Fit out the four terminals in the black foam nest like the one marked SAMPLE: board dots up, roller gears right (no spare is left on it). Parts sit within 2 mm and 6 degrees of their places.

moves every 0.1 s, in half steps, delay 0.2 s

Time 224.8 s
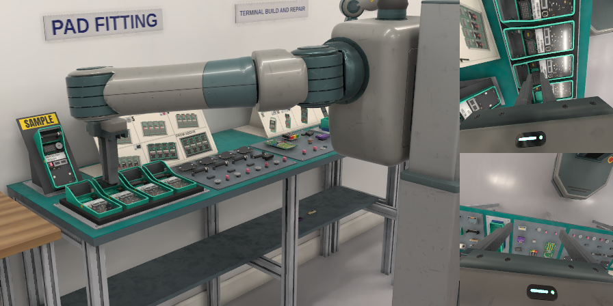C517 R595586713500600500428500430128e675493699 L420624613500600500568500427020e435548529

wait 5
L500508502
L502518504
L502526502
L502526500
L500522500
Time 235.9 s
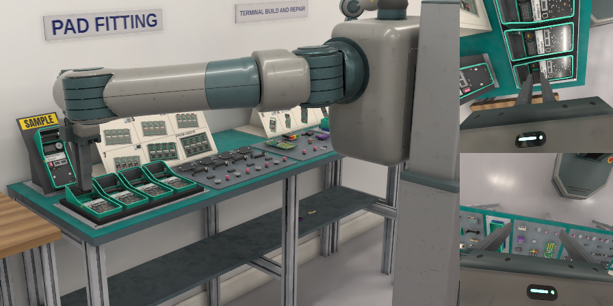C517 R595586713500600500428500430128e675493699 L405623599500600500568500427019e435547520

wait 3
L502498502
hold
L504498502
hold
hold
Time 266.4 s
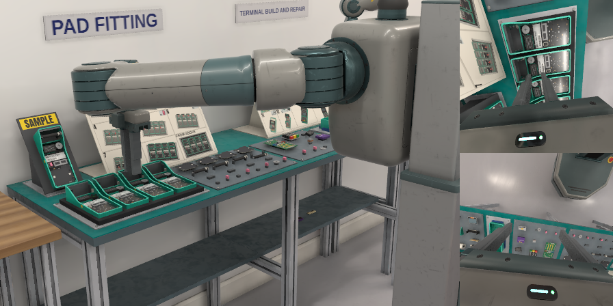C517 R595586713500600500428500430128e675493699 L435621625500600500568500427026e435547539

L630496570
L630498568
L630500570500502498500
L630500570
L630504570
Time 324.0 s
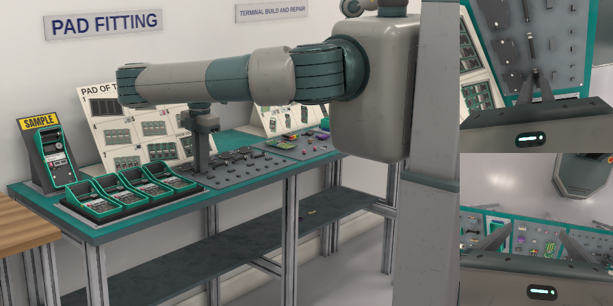C517 R595586713500600500428500430128e675492700 L477634662500600500567500426017e448554583

L500498498500500500489
hold
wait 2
L500490498
L500476496500500500497
L491464493504500504500
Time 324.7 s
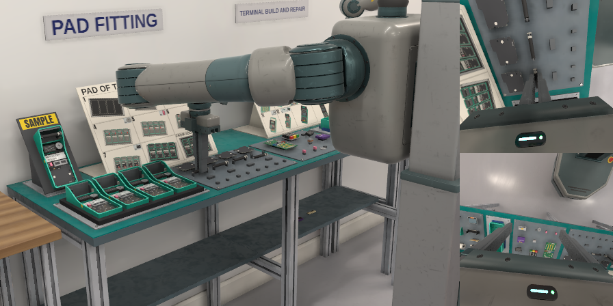C517 R595586713500600500428500430128e675492700 L477634662500600500568500426008e448554583

L477460488511500509500
L458462481519500517500e474470454
L444462474526500524500
L436464471530500528500
L433464469530500528500
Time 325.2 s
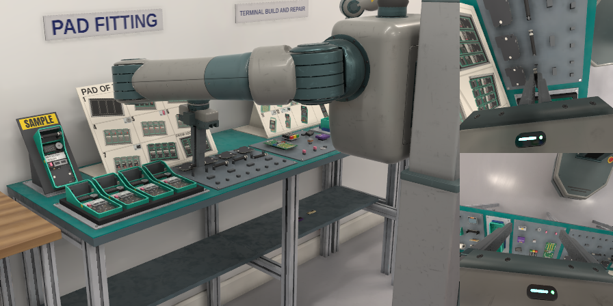C517 R595586713500600500428500430128e675492700 L474629661496600504567506426008e445551579

L434468471532500528500
L434476471532500528500
L431484469532498530500
L431488469532498530500
L436492471530498528500
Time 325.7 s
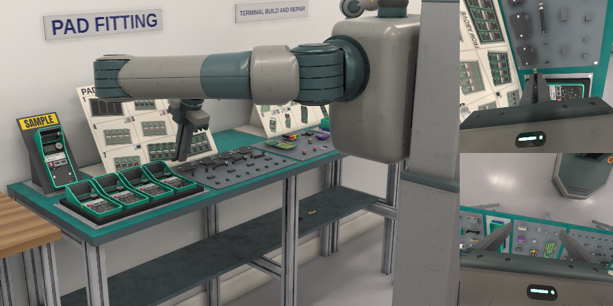C517 R595586713500600500428500430128e675492700 L461622655477594525563534431008e439547563

L442494474528500526500
L452498478524500522500
L465500483517500517500
L479500488
L489498493506500506500
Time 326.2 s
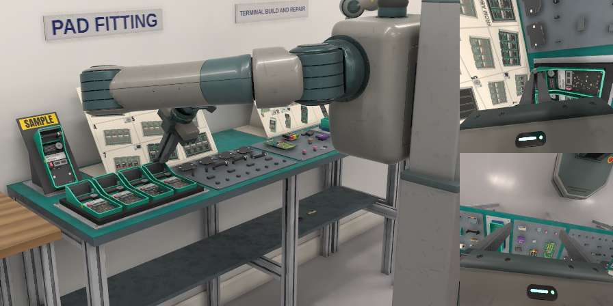C517 R595586713500600500428500430128e675492700 L448621650460581543555559441008e436551547

Le500496498
hold
hold
hold
hold
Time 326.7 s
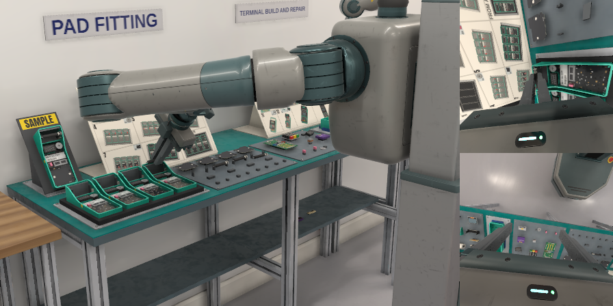C517 R595586713500600500428500430128e675492700 L446621649456576547552564444008e435552544

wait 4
L500508500
L502516500500498498500
L502522500
L502522500
L502520498
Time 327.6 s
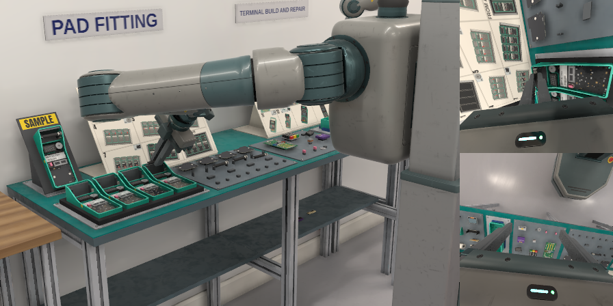C517 R595586713500600500428500430128e675492700 L446623649456577547553564444008e436552544

L500518498
L500512498
hold
hold
hold
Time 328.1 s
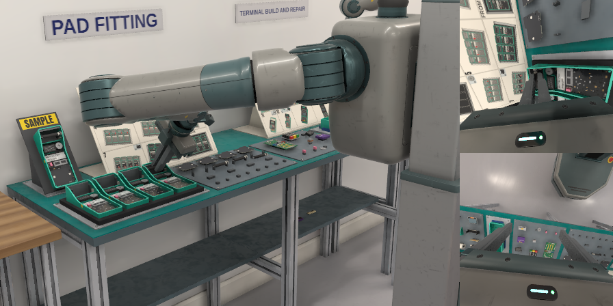C517 R595586713500600500428500430128e675492700 L446627649456577547553564444008e436555544

hold
hold
L502500498
hold
hold
L502500500502500500508
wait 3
L506490494500500500500
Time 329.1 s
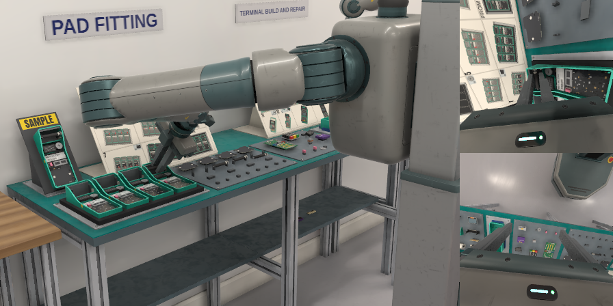C517 R595586713500600500428500430128e675492700 L446627649456577547553564445016e436556545

L513474483
L529466486496500496500
L544468503489500491500
L564480527481500483500
L578490548474500476500e516470607
L591496557470500472500e523468623
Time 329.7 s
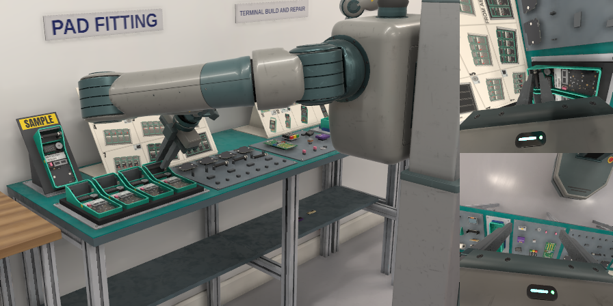C517 R595586713500600500428500430128e675492700 L451623648458579545555561443016e436553545

L595500561468500470500
L599502561468502470500
L599506561468502470500
L599510561468502470500
L597514561470502470500
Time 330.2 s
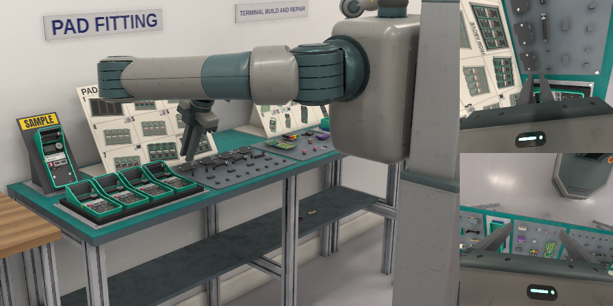C517 R595586713500600500428500430128e675492700 L468623660475593526564536432016e440548568

L593516557472500472500
L586518552474500474500
L571516541478500480500
L552514530485502483500
L533510517491502489500
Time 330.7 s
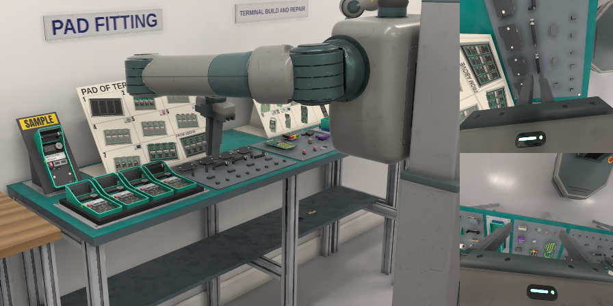C517 R595586713500600500428500430128e675492700 L487626672494600506568508427016e452550591

L517504509496500494500
hold
hold
hold
hold
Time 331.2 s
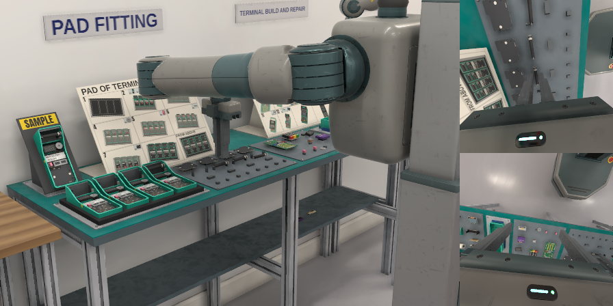C517 R595586713500600500428500430128e675492700 L493628676500600500568500427016e457552598

hold
hold
hold
hold
L498498496
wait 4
L500514498500500500503
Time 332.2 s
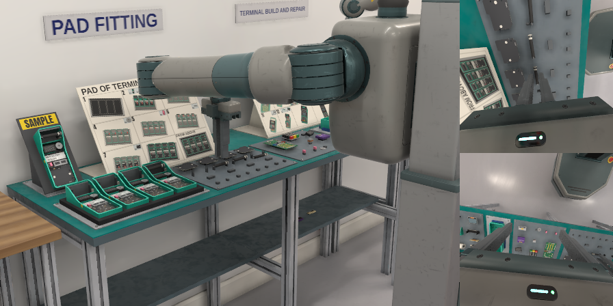C517 R595586713500600500428500430128e675492700 L492628675500600500568500427016e457552598

L498528500
L498538500
L498534498
L500522498
L500510496
hold
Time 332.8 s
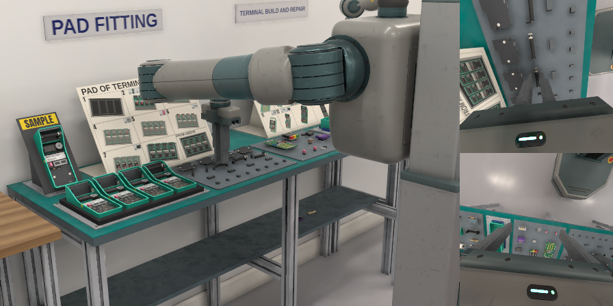C517 R595586713500600500428500430128e675492700 L492633676500600500568500427019e458555599

hold
hold
L500498498502498500488
hold
hold
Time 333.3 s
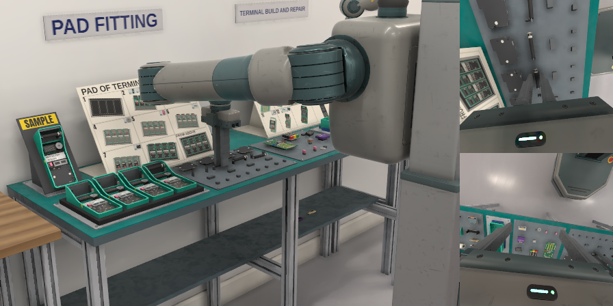C517 R595586713500600500428500430128e675492700 L492634676500600500568500427019e458556598

L500498498500500500500
L500496498500500500497
L500484498
L496470496
L477460482506502506500
L451458464511502511500
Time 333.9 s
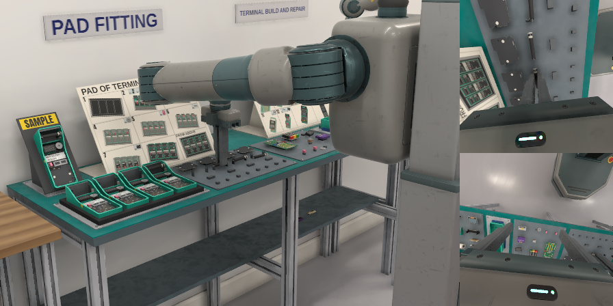C517 R595586713500600500428500430128e675492700 L492633676500600500568500427008e458556598

L424460446517502517500
L403460433522500520500
L394460428526500524500
L390464424528500524500
L390466422528500526500e444478368
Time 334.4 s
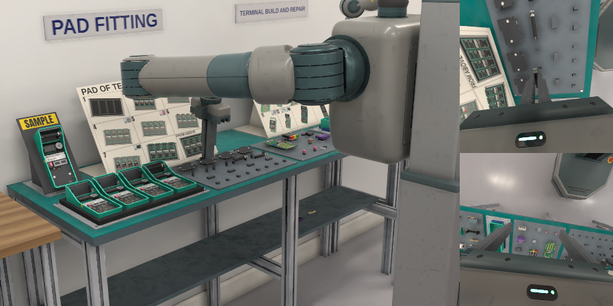C517 R595586713500600500428500430128e675492700 L480625668491599510567514427008e450550587

L388472422526500526500e452482367
L388480420526500526500
L386488421526500524500
L386492423528498524500
L388498422526498526500
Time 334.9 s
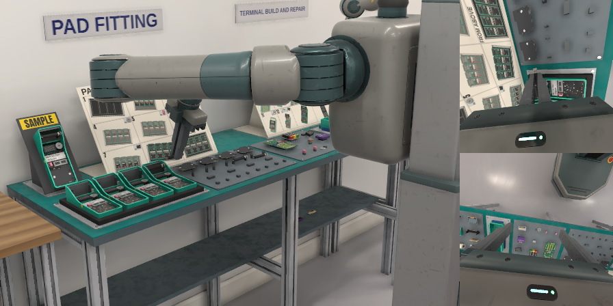C517 R595586713500600500428500430128e675492700 L457620653473592529562539432008e438546561

L396502428526500524500
L409506437522500522500e499520386
L432506451517500517500e503516413
L453506465511500511500e504510444
L474504480506500506500e504508470
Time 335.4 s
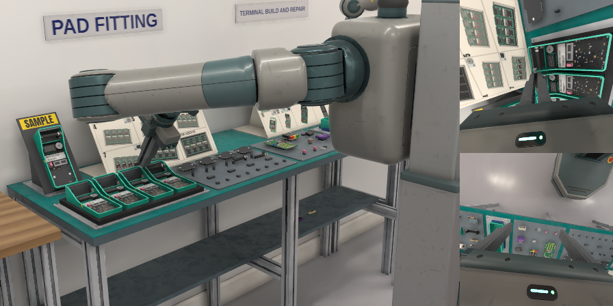C517 R595586713500600500428500430128e675492700 L436620638459580544554560441008e435550532

Le501504484
L496498496502500502500
hold
hold
hold
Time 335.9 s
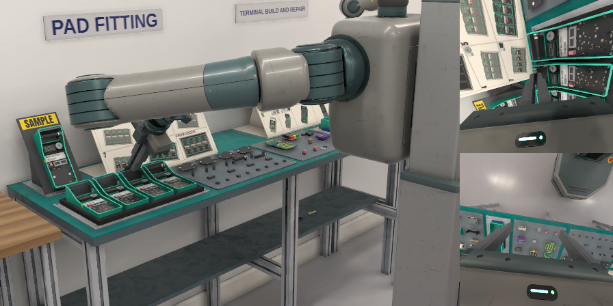C517 R595586713500600500428500430128e675492700 L431621635457577547552564444008e435551524

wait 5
L502508498
L502516498
L502522500
L502522500
L502520500
L500518498
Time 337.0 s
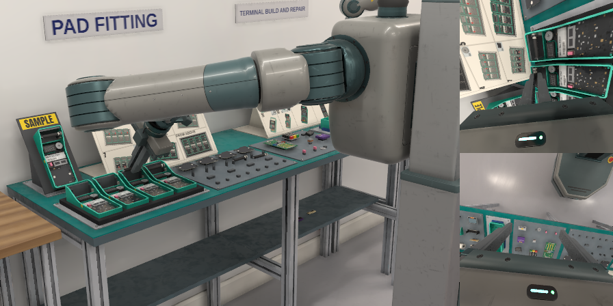C517 R595586713500600500428500430128e675492700 L431623635456577547552564444008e435552524

L500512498
hold
hold
hold
hold
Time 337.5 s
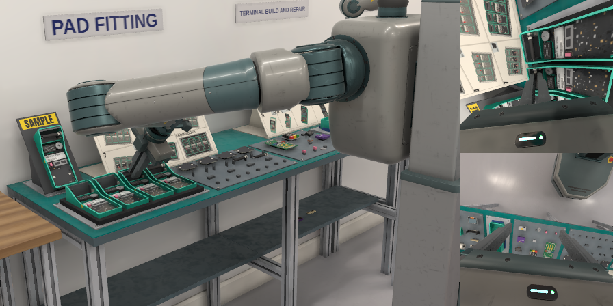C517 R595586713500600500428500430128e675492700 L431627635456577547552564444008e436555525

hold
hold
L504498500
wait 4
L500498498500500500508
hold
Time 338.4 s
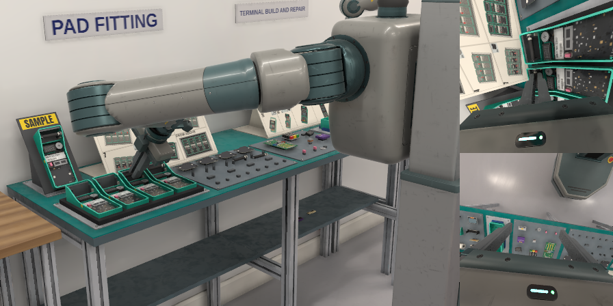C517 R595586713500600500428500430128e675492700 L431627636456577547552564444008e436555525

hold
hold
L506490494
L517474483
L533464489498500498500
L551466510494500494500e495478537
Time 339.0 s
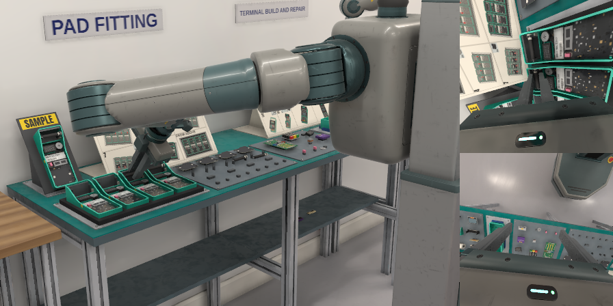C517 R595586713500600500428500430128e675492700 L432626635456577547552564444016e436555525

L569476539489500489500e494478579
L585484562483500485500e497480617
L598488573481500481500e502478634
L604490578478500480500
L606492578478500480500
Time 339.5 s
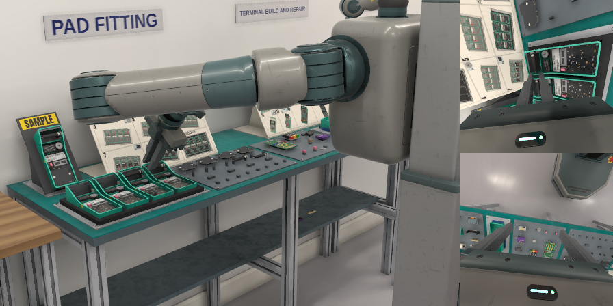C517 R595586713500600500428500430128e675492700 L444621640461582542556557440016e435551533

L608494578478500480500
L608498578479500482500
L608500580479500482500
L606504580481500481500
L606506578480500479500
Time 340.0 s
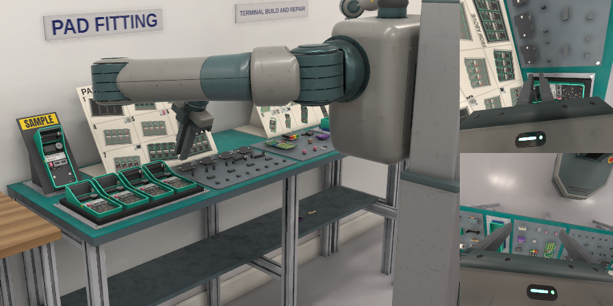C517 R595586713500600500428500430128e675492700 L465620657473592529563539433016e439548562

L606510578480500479500e561506622
L606512578480500479500e569508621
L606516578480500479500
L606518576481500481500
L600520573483500481500
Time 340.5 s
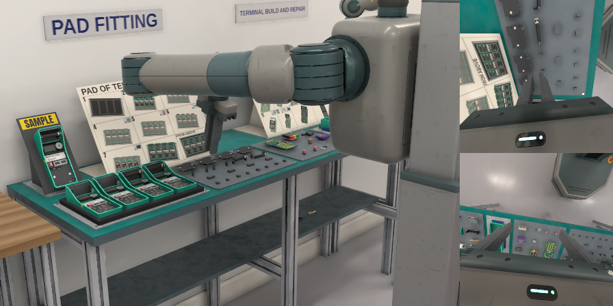C517 R595586713500600500428500430128e675492700 L486622673486598515567520428016e450549588

L591518565485500483500
L574518554487500487500
L555514540491502491500
L534508523496502494500
L517504511498500496500
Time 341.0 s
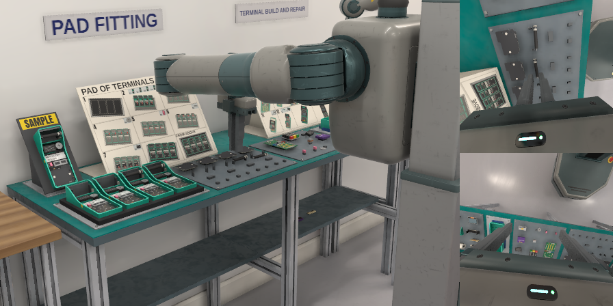C517 R595586713500600500428500430128e675492700 L505627687498600502568503427016e466552609

L506500502
hold
hold
hold
hold
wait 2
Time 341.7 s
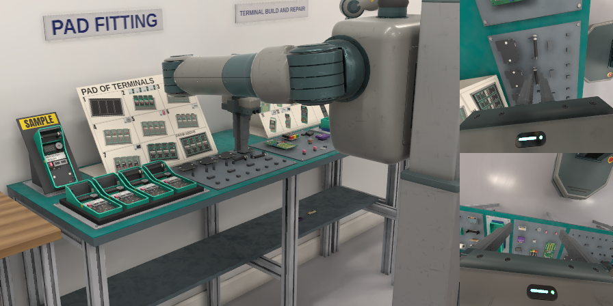C517 R595586713500600500428500430128e675492700 L508628689500600500568500427016e471554613

hold
L498498496
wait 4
L498514500500504500503
L498528502500508500500
L498538500
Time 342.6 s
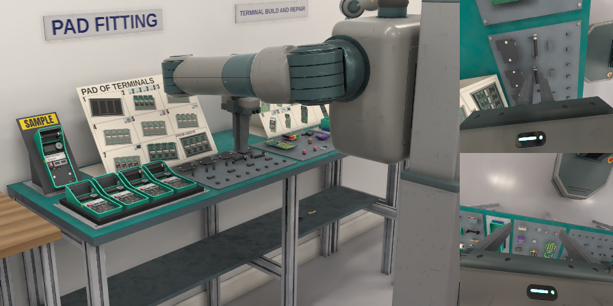C517 R595586713500600500428500430128e675492700 L508628689500600500568500427016e471554613

L498534500
L500522498
hold
hold
hold
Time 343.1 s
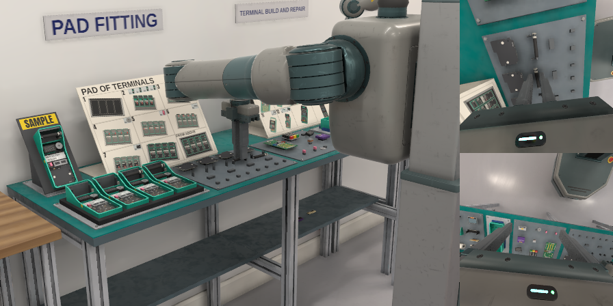C517 R595586713500600500428500430128e675492700 L507634690500600500566500425019e472557613

hold
L500498498500500500488
hold
hold
hold
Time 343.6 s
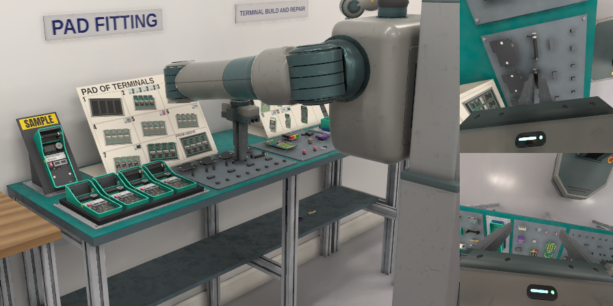C517 R595586713500600500428500430128e675492700 L508634690500600500566500425008e472558613

L498490498
L498476498502500500497
L485464489504500502500
L463462469506500506500
L434464447511500511500
L408466429515500515500
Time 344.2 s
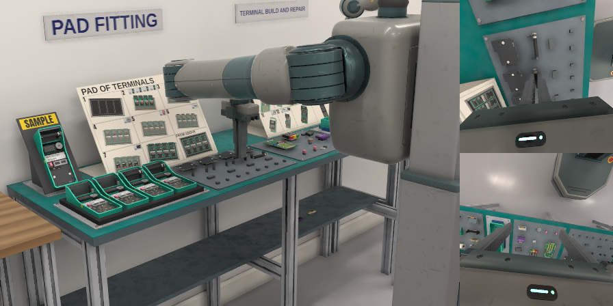C517 R595586713500600500428500430128e675492700 L507632690500600500566500425008e471556612

L393466418517500515500
L387466414517498517500
L385468413517498517500
L387472410517498517500
L387474410517500517500
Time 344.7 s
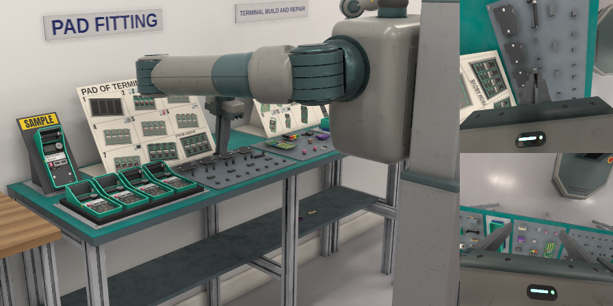C517 R595586713500600500428500430128e675492700 L490625677491599510565514425008e455551595

L385476411517500517500
L383478411517498517500
L383482411519498517500
L383488409519498517500e463498356
L385492409519498517500e471498354
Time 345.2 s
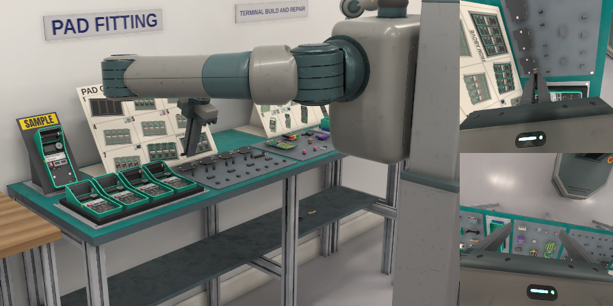C517 R595586713500600500428500430128e675492700 L467620660479595523563531429008e441547569

L385496409517498519500
L385498409517498519500
L383500411519498519500
L383500411519498517500
L389504414519500517500e512510365
